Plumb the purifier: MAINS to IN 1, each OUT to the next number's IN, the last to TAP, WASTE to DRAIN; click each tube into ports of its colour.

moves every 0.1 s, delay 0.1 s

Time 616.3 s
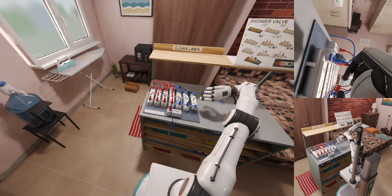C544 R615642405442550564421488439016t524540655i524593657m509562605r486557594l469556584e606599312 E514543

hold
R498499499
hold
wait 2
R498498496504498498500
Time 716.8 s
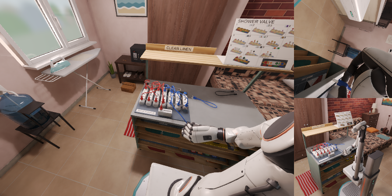C544 R572651342474549584410521460000t524552653i526580656m509564589r486561579l468559572e556536258 E514543

R518449521498502496500
R517452528498501498500
R515456534
R514458538499501500500
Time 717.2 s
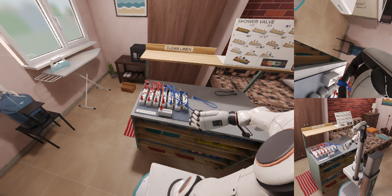C544 R580630352479553582411524462000t524552653i526580656m509564589r486561579l468559572e552536255 E514543

R513459541499501501500
R514463542499500501500
R516468545500500501500
R518478547500501502500
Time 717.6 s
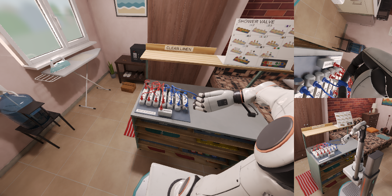C544 R586614369479557580411522461000t524552653i526580656m509564589r486561579l468559572e560537264 E514543

R519489551500501504500
R521500551500500505500
R522507552500500505500
R521512552500500505500
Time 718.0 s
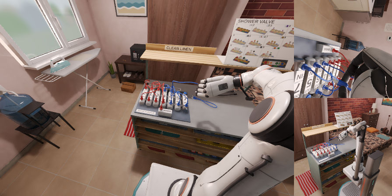C544 R593611388476558578410517460000t524552653i526580656m509564589r486561579l468559572e570543277 E514543

R518517551500500505500
R514525547501499506500
R508533542502497507500
R502539538503497508500
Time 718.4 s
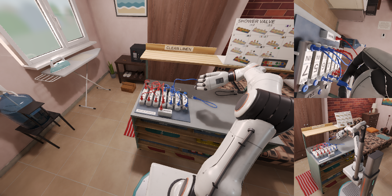C544 R601620411468558575410507457000t524552653i526580656m509564589r486561579l468559572e588564302 E514543

R497541535503497508500
R491538531503496508500
R478534529503494506500
R467528526503494505500
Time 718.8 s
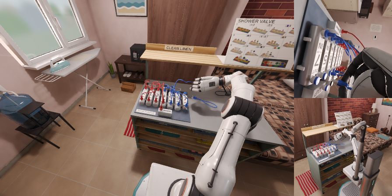C544 R598637426456552573413497450000t524552653i526580656m509564589r486561579l468559572e593587317 E514543

R461519521502494504500
R463512515502494503500
R468507509502495502500
R476504505502496501500
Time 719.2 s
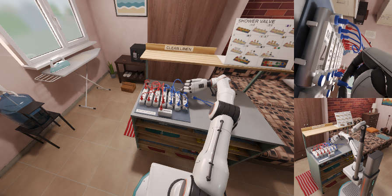C544 R584644434447549570418494443000t524552653i526580656m509564589r486561579l468559572e591595323 E514543

R482501503501497501500
R487501502
R493500500
hold
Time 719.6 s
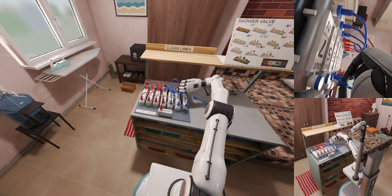C544 R575646436444547568421493439000t524552653i526580656m509564589r486561579l468559572e587596325 E514543

hold
hold
R500501498505500502500
R499502498511500504500
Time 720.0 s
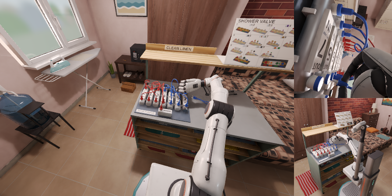C544 R575646436444547568421493439000t524552653i526580656m509564589r486561579l468559572e587596325 E514543

R499502498513500505500
R499501498511501504500
R499503498507501503500
R500504498
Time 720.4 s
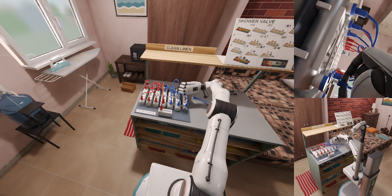C544 R574646436442530575421499439000t524552653i526580656m509564589r486561579l468559572e588592323 E514543

R500505499
R500503499
R500503498
R501503498
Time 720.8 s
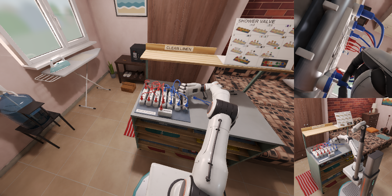C544 R574647436441529576421499439000t523552653i526580656m509564589r486561579l468559572e588593323 E514543

R502502499
R502502498
R503502498
R503502498
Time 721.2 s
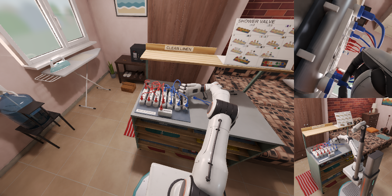C544 R575648435441529576421498439000t524552653i526580656m509564589r486561579l468559572e589593323 E514543

hold
Ri505475485
hold
hold
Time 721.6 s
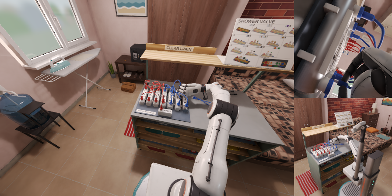C544 R575648435441529576421498439000t524553653i526581656m509564589r486561579l468559572e589593323 E514543

R500500500
R498498502
R496496504500499500500
R496494504
